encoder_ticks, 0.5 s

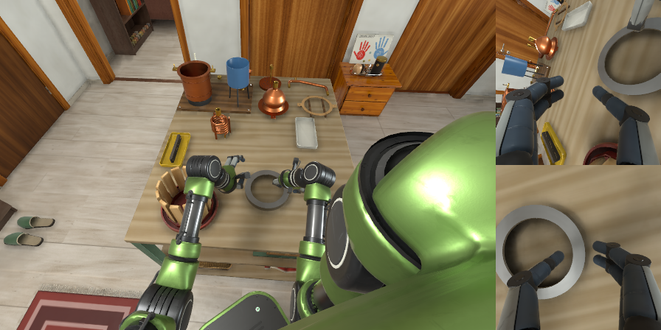R joints 42 -11 120 39 -88 90, 408 -425 825, 25 -24 -94, -69 -72 0, 43, tips 0 -30 146, 12 29 147, -12 30 146. L joints -42 24 86 22 -94 8, 524 -279 921, 45 -71 -54, -64 16 -75, 43, tips 0 30 146, 12 -30 147, -12 -29 147. Torso joints 596. Base. Head -32 53. Camera 96 -41 1594, 51 -32 -80, -53 -85 0
2526,1919,3412,2496,1050,3075,43,0,-30,146,12,29,147,-12,30,146,1568,2324,3027,2296,974,2135,43,0,30,146,12,-30,147,-12,-29,147,596,0,0,2048,1685,2650

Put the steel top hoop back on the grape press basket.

2526,1919,3412,2496,1050,3075,42,0,-30,146,12,29,147,-12,30,146,1540,2440,2751,2466,1119,2770,43,0,30,146,12,-30,147,-12,-30,147,596,0,0,2048,1685,2650
